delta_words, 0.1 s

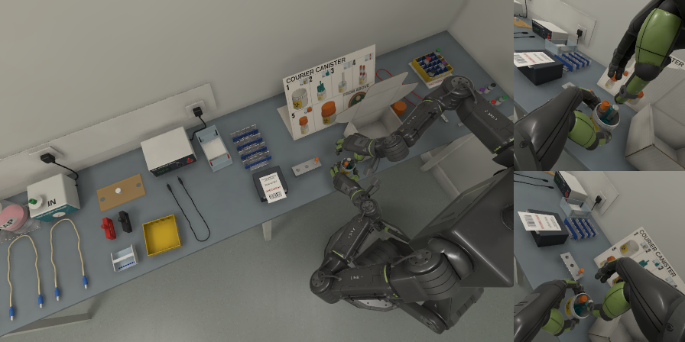R 295 990 456, 0 100 6, -77 -3 64, 49, tips 15 15 124, 24 79 126, 7 79 125, -10 40 66, -21 39 60. L 313 1075 444, 31 52 80, 94 -3 -35, 48, tips 15 -16 124, 24 -78 125, 6 -78 125, -10 -43 56, -22 -42 51. Base. Camera 1183, -4 93 38, 100 4 0

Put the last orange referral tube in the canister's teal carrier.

R left 25 up 10 away 30 tipnear 1 ccw 9 tipright 1 close 1t500500500i500500500m500500500r500500499l500501499 L right 0 tipaway 0 close 15t504460487i498522496m499520495r500500500l500500500 B500500500
